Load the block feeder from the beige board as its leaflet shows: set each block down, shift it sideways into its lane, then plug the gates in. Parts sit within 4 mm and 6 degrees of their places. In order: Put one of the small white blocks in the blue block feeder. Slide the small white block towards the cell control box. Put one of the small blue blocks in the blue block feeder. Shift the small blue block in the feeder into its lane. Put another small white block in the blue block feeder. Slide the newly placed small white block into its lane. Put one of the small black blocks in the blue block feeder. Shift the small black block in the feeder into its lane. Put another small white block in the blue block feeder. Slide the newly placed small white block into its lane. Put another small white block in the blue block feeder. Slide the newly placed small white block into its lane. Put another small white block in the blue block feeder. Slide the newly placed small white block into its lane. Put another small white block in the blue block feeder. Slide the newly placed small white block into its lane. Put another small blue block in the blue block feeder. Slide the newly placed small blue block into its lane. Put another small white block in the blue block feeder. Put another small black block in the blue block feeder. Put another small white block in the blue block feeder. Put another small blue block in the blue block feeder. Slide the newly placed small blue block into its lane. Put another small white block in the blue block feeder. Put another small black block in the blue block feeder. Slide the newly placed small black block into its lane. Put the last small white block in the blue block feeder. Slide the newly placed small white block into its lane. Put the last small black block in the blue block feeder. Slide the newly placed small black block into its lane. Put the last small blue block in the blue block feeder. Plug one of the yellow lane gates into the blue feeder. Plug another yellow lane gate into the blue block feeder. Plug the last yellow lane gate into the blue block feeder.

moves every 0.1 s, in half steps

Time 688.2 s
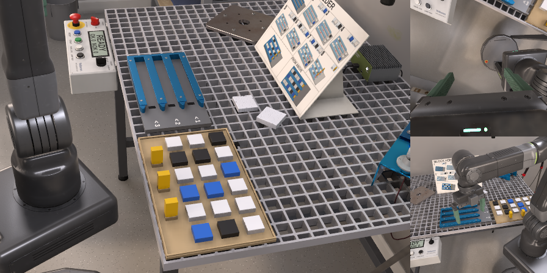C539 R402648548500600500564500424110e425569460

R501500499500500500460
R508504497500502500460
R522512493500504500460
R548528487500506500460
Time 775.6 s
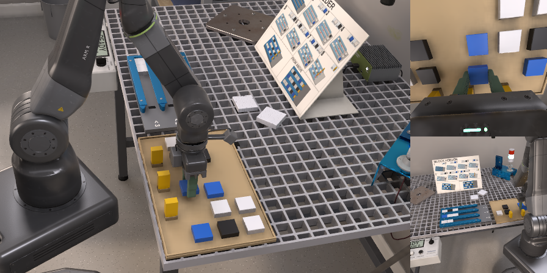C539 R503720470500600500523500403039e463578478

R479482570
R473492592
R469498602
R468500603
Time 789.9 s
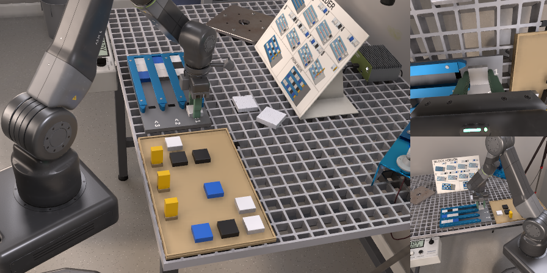C539 R506723548500600500524500403039e461590517

hold
hold
hold
R497498500
R496498510504500501500
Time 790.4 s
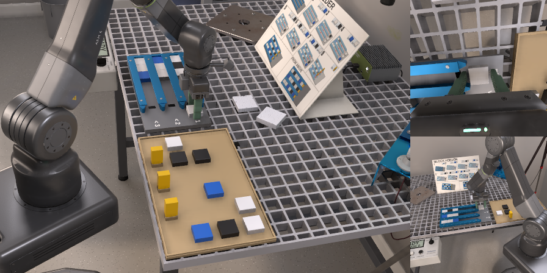C539 R505723548500600500524500403052e460590518

R493496523509500502500
R488494546514500502500
R483492569521500503500
R478490580524500506500
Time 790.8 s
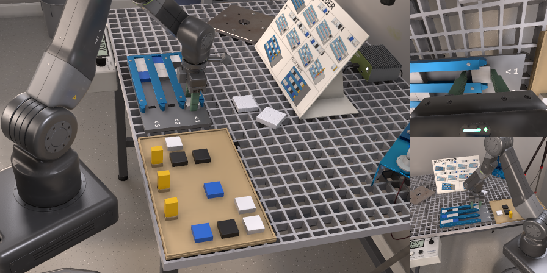C539 R503722558498599510524510403052e459590519

R480488582524500506500
R481490577520500505500
R481494572513500504500
R481496572
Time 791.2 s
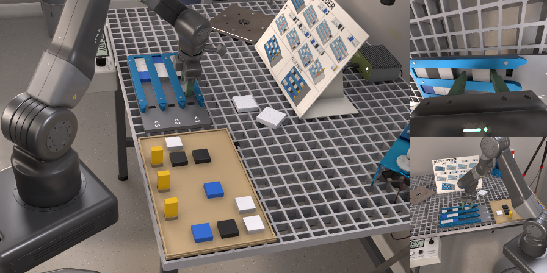C539 R499721577494597524523525406052e458591523

R480498569504500501500
R485498552
R493498529
R496498510
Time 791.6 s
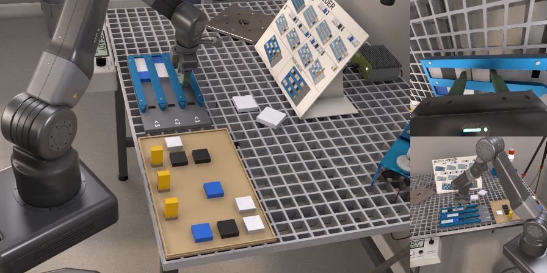C539 R496721587494597525523526406052e456594528

hold
hold
R502486491497500500500
R503474479493500499500
